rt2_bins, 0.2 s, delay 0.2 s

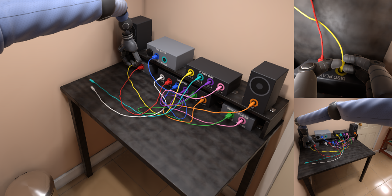R 921 -728 33, 2 -12 -99, 76 64 -6, 1, tips 0 -14 159, 15 8 159, -15 10 161. Base. Camera -411 -650 775, 80 -10 -60, -12 -99 1

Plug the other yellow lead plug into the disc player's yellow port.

0 128 128 128 128 128 128 219 128 126 127 128 129 128 128 130 127 128 128 128
